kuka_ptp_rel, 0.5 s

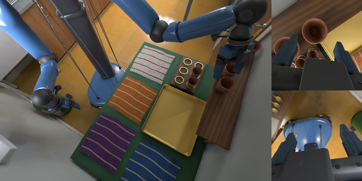R joints -7 2 113 0 -115 7, 428 -170 81, 0 0 -100, 0 -100 0, 94. L joints 45 46 84 18 -111 -34, 568 609 316, 42 2 -91, 4 -100 0, 79. Torso joints 681. Base. Camera 727 215 796, -38 3 -92, 27 96 -8

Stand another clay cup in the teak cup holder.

R: PTP_REL {A1 -0.02, A2 0.07, A3 -0.13, A4 -0.01, A5 0.02, A6 0.01}
L: PTP_REL {A1 -1.68, A2 2.58, A3 -10.09, A4 -3.05, A5 4.60, A6 -2.14}
